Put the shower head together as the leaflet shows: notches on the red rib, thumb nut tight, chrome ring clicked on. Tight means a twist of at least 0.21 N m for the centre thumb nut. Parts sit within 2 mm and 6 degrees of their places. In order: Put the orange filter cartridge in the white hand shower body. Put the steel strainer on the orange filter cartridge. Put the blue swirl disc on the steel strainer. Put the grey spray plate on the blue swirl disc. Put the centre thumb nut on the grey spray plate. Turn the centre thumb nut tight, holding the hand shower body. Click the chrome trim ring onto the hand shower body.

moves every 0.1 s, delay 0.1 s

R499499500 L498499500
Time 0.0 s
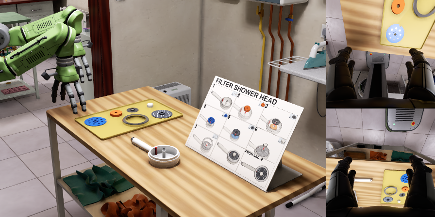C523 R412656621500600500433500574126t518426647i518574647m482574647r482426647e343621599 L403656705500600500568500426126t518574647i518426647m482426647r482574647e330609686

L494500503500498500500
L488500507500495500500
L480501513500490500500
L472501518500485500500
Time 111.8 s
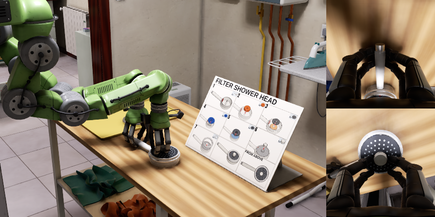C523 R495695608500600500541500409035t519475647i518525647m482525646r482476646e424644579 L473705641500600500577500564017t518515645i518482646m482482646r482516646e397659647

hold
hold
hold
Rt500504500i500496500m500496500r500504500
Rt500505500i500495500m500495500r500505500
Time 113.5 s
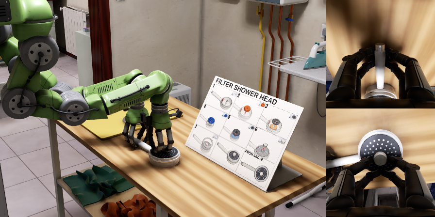C523 R495695607500600500548500412025t519480646i518520646m482508643r482493643e424644579 L473705641500600500577500564017t519515646i518482646m482482646r482516646e397659647

R497499505500529500500
R498499507500544499500
R499499509499555499500
R500499509499559500500
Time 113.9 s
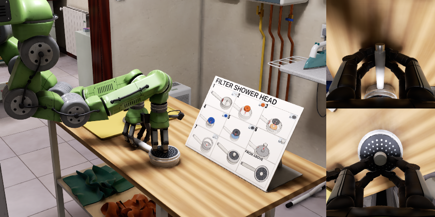C523 R495695610500600500494500400025t519479647i518520646m482508643r482493643e425647580 L473705641500600500577500564017t519515646i518482646m482482646r482516646e397659647

R502499509500560500500
R504499508500560500500
R506499506500560500500
R507499505500560500500
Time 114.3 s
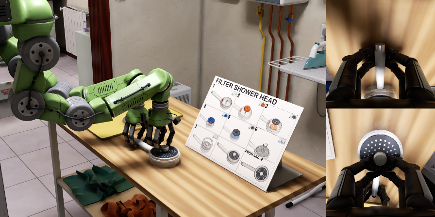C523 R497695613500600500422500438025t519479647i518520646m482508643r482493643e428651582 L473705641500600500577500564017t519515646i518482646m482482646r482516646e397659647

R508499503500561499500
R508499501500560499500
R508499499500559500500
R508499497500560500500
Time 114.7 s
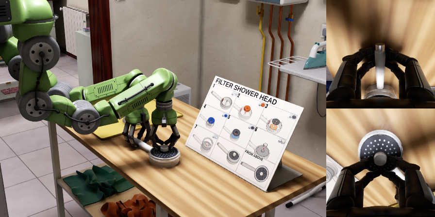C523 R500695614500600500402500518025t519480647i518520646m482508643r482493643e433654584 L473705641500600500577500563017t519515646i518482646m482482646r482516646e397659647

R507499495500560500500e508502501
R506499493500560500500e506500500
R504499492500559500500e504499499
R502499491500559500500e503500498
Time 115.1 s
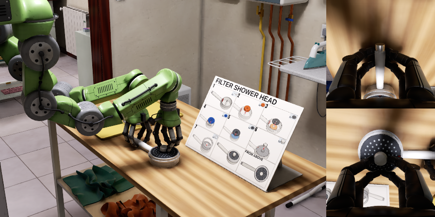C523 R503695612500600500448500585025t519480646i518521646m482508643r482493643e435655584 L473705641500600500577500563017t519515646i518482646m482482646r482516646e397659647

R501499491500560500500e501500498
R499499491500560500500e500500497
R497499491499560500500e498500497
R495499492500559500500e497501497
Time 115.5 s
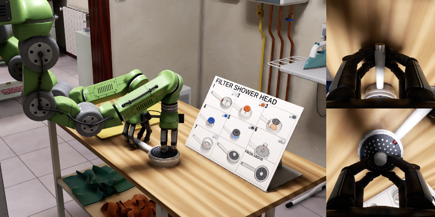C523 R504695608500600500530500596025t519480647i518521646m482508643r482493643e434655582 L473705641500600500577500563017t519515646i518482646m482482646r482516646e397659647

R493499493500559500500e496501496
R491499494500560500500e494500496
R490499496500560500500e492498497 Le501498500
R489499498500560500500e493499497
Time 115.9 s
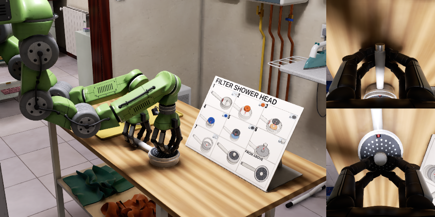C523 R501695605500600500591500541025t519480646i518521646m482508643r482493643e431655581 L473705641500600500577500563017t519515646i518482646m482482646r482516646e397658647

R490499499500556500500e494502498
R491499500500547500500e496503499
R493499501500534500500
R496499501500518500500
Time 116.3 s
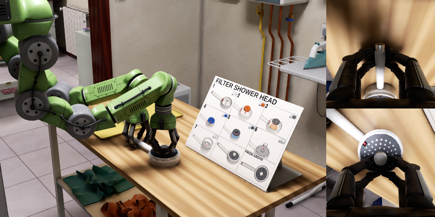C523 R498695605500600500597500476025t519480646i518521646m482508643r482493643e429656580 L473705641500600500577500563017t519515646i518482646m482482646r482516646e397659647

R498499501
R498499500500501500500t500507498i499489497m500503501r500498501
Rt500504498i499493498m500507502r500494502
Rt500503499i499496499m500504501r500496501
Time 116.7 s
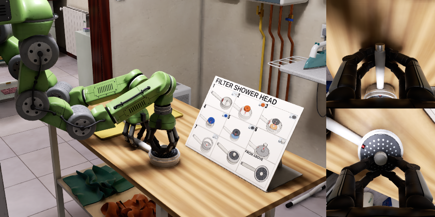C523 R498695605500600500596500471025t519480646i518521646m482510643r482491643e429657580 L473705641500600500577500563017t519515646i518482646m482482646r482516646e397659647

Rt500501500i500499500m500499500r500501500
Rt500499500i500500499m500496499r500503499
Rt500499500i500501500m500498499r500502499
Rt500498499m500500499r500499499
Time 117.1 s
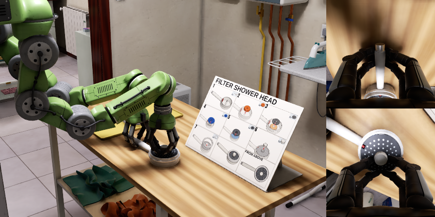C523 R498695605500600500596500471029t519478646i518523647m482509643r482491643e429657580 L473705641500600500577500564017t519515646i518482646m482482646r482516646e397659647

Rt500497500i500502500m500502500r500497500
Rt500496500i500504500m500509501r500491501
Rt500498501i500504500m500512503r500488503
Rt500499500i500502500m500512503r500488503
Ri500499500m500508502
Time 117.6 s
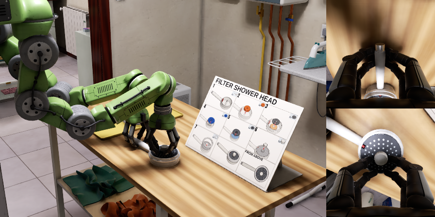C523 R498695605500600500596500471036t519475647i518527647m482520645r482480645e429657580 L473705641500600500577500564017t519515646i518482646m482482646r482516646e397659647

R500499500500496500500m500505501r500495501
R502499500500484500500m500503501
R504499500500470500500
R506499500500454500500
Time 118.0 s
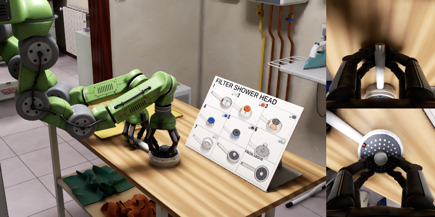C523 R499695605500600500600500492034t519475646i518525647m482524646r482476646e430656580 L473705641500600500577500564017t519515646i518482646m482482646r482516646e397659647

R507499501500444500500
R507499504500440499500
R507499506500439499500
R506499507500439500500e505486503 Le501500500
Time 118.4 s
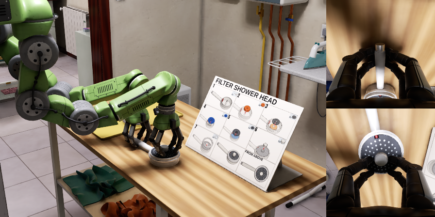C523 R502695606500600500574500567034t519475646i518525647m482525647r482476646e432652581 L473705641500600500577500564017t519515646i518482646m482482646r482516646e397659647

R504498508500439500500
R502498509500438500500
R500499509500438500500
R498499509501439500500
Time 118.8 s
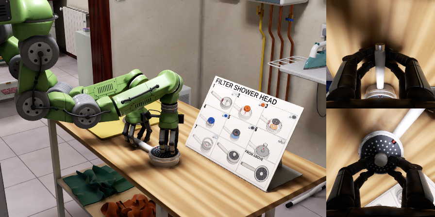C523 R504695610500600500496500600034t519475646i518525647m482525647r482476646e433647582 L473705641500600500577500563017t519515646i518482646m482482646r482516646e397659647

R496499509501439500500
R494499509500439499500 Lt499471483i501540475m501537480r501468485
R493499508500439499500
R491499506500439500500e494488500 Le501500500
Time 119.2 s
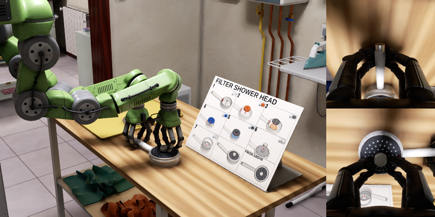C523 R502695613500600500421500562034t519475646i518525647m482525647r482476646e432644583 L473705641500600500577500564017t518515646i518482646m482482646r482516646e397659647

R490498504500439500500e494491499
R489499502500439500500e493498498
R489499500500439500500e493503498
R489499497500439500500e493504497
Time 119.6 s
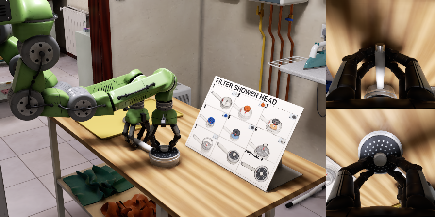C523 R499695614500600500402500480034t519475646i518525647m482525647r482476646e429642582 L473705641500600500577500564017t518515646i518482646m482482646r482516646e397659647

R490499495500439500500e493503497
R492499494500439500500e494503497
R493499493500439500500e495503497
R494500492500439500500e496503497
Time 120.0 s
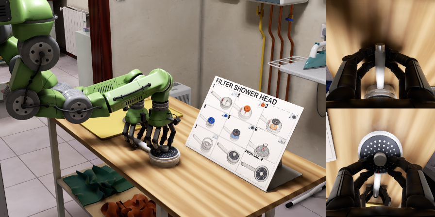C523 R495695612500600500452500412034t519475646i518525647m482525647r482476646e425643580 L473705641500600499577500564017t518515646i518482646m482482646r482516646e397659647

R496499491500439500500e497502497
R498499491500439500500e499501497
R500499491500442500500e501502498
R501499493500452500500e502501499 Le502497500
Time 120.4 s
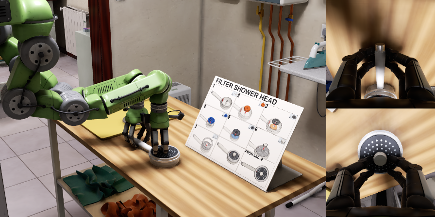C523 R495695608500600500534500406034t519475646i518525647m482525647r482476646e424644579 L473705641500600500577500564017t518515646i518482646m482482646r482516646e397660647

R501500495500465500500
R501499498500481500500
hold
hold
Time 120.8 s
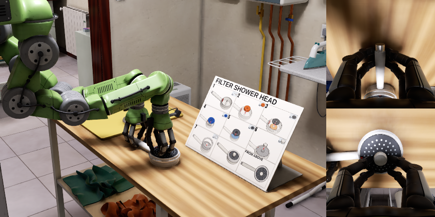C523 R496695607500600500562500422034t519475646i518525647m482525647r482476646e425643579 L473705641500600500577500564017t518515646i518482646m482482646r482516646e397659647

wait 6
Rt500503500i500497500m500497500r500502500
Rt500504500i500495500m500495500r500504500
Rt500504500i500495500m500495500
Rt500504500i500495500m500495500r500504500
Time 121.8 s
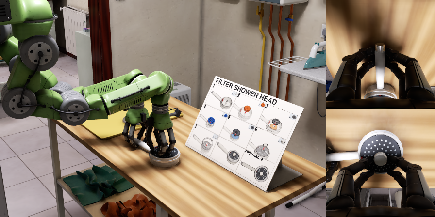C523 R496695607500600500562500421029t519478646i518522647m482522647r482478646e425643579 L473705641500600500577500564017t518515646i518482646m482482646r482516646e397659647

Rt500499500i500499500m500495500r500504501
Rt500499500m500495500
Rm500495500r500504501
Rm500495500r500506500
